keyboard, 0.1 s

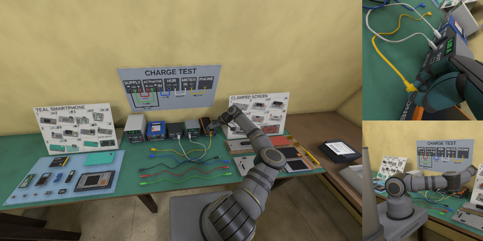R 203 639 535, 0 100 4, -100 0 1, 6, tips 18 31 104, 22 50 106, 6 49 106. Base. Head -6 44. Camera 690, 0 69 72, 100 0 0

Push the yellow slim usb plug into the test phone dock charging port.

> s2 x6 index 0 1 0 middle 0 1 1
